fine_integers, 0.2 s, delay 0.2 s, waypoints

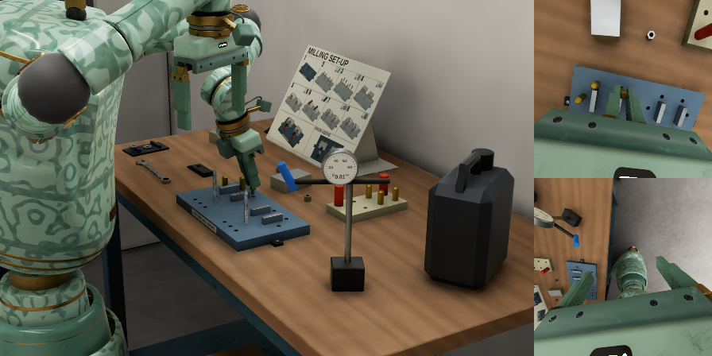R 397 -334 333, -1 0 -100, -61 -79 0, 110. L 433 97 58, 25 15 -96, 52 -86 0, 11. Base. Camera 525 -1628 716, -3 93 -35, 100 3 -1
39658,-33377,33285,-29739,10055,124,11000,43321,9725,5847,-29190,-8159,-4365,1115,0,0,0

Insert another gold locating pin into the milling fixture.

39697,-33379,33246,-29795,9979,97,11000,43459,9899,4722,-29265,-7946,-4405,10,-36,54,-1
